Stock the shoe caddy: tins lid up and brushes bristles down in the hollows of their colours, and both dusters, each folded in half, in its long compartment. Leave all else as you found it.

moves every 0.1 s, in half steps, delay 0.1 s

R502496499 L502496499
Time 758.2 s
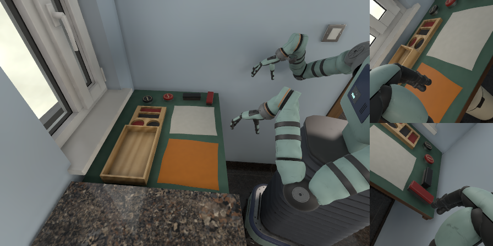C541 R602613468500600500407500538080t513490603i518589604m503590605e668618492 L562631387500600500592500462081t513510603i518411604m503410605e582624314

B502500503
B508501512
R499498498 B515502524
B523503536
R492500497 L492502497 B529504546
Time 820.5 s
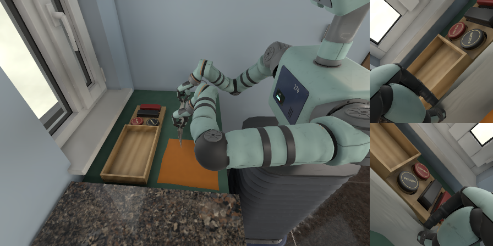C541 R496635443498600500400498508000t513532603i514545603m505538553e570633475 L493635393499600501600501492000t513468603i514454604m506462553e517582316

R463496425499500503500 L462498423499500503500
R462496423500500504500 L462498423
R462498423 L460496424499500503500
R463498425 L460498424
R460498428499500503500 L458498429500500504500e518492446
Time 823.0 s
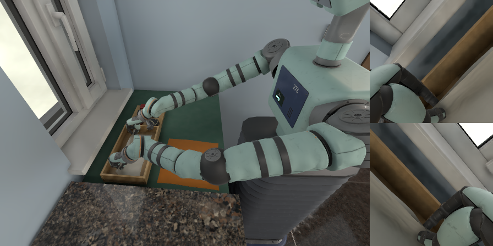C541 R435660410483599502402483508000t513532603i514545604m505538553e532612441 L431660360483599501598517493000t513468603i514454604m506462553e521597318

hold
hold
R504498503 L505496502
R506498504 L507496501
R506496504
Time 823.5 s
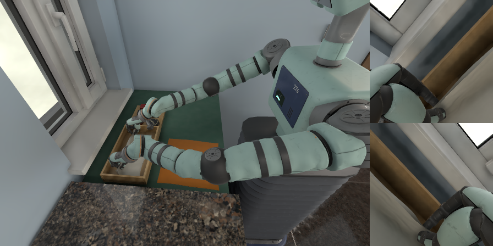C541 R435660410483598502402483508000t513532603i514545604m505538553e532612441 L431660360483598501598517493000t513468603i514454604m506462553e521597318

hold
R503496501
hold
Rt501505498i501495498m500500501 Lt501494498i501505498m500500501
R500496500t500492502i499509502m500500503 L502494499t500508501i499492502m500502503
R498494501t500477502i498524502m500498506 L500492500t500523502i499476502m500502506
R498492501t500472502i499529502m500497506 L500492500t499528501i498472501m500501508
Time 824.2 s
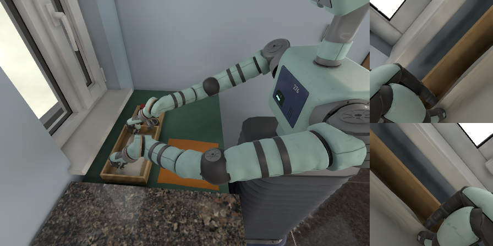C541 R435660411483598502402483508000t513532603i514546604m505538554e532612442 L431660360483598501598517493000t513469603i514453604m506463554e521597318

R500486500m500499506 L500486500i500478500
R502476499i500511499m500501505 L500476500m500499504
R503462501m500501503 L502462499i500496500e494478492
R504446500 L506448499
R516438496 L517438498501502497500
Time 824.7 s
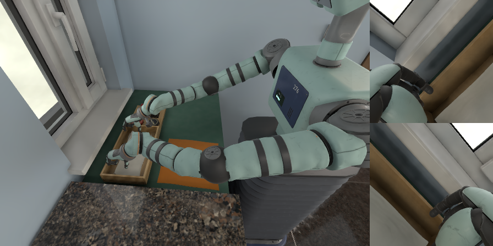C541 R434655411483598502402483508038t513504605i513575605m506536562e531611442 L430655360482598501598518493039t512496604i513425605m506464562e520594317

R535434494500500496500 L537434497502504495500
R563448491498502492500e516518528 L561446492499502494500
R589472489498502492500 L586470488498502492500
R606490488500502491500 L604488488500502491500e515486428
R610496488500502491500 L608496488500502491500
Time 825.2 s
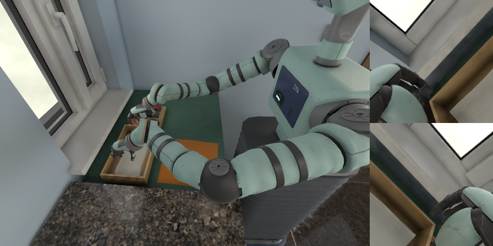C541 R446642409486599501401486509039t513503605i512575605m506536562e535616449 L442641359486599501599514491040t512497604i512425605m506463562e520586301

R610498488500502491500 L607498487499502489500
R610500488500502491500 L607500487499502489500
R607506487500502491500e551548495 L606504488499502489500
R606512485499502489500e554546491 L604510488500502491500
R600522486500502491500 L598522487498502492500
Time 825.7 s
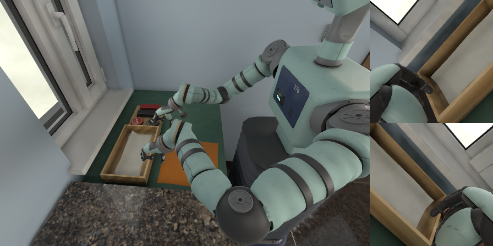C541 R476642405493600500401493511039t513503605i512575605m506536562e550631451 L472641355494600501599506489040t512497604i512425605m506463562e526585284

R593534485501502493500 L589532487498502492500e519512475
R587544486501504493500 L581544488499504494500e519520479
R580552485499504494500 L572552488499504494500
R567550487499502494500 L562550489
R551540490500502496500 L549540491500502496500
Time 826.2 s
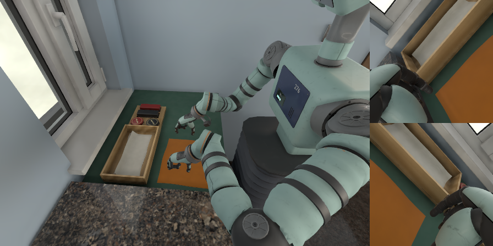C541 R501652401498600500401498513039t513503605i512575605m506536562e568642449 L495652351499600500599501486040t512497604i512425605m506463562e532590276

R535526494 L530524494
R515512499 L513508498
hold
L501498502
hold
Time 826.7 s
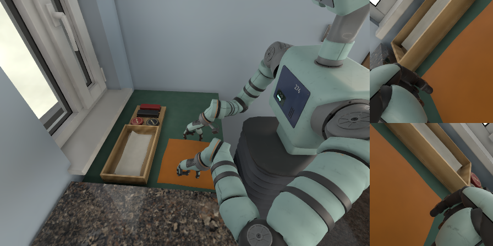C541 R509658400500600500401500514039t513503605i512575605m506536562e574645450 L502658350501600500599499485040t512497604i512425605m506463562e535594275

hold
hold
L501498502
hold
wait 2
R503512501e496498511 L503512501
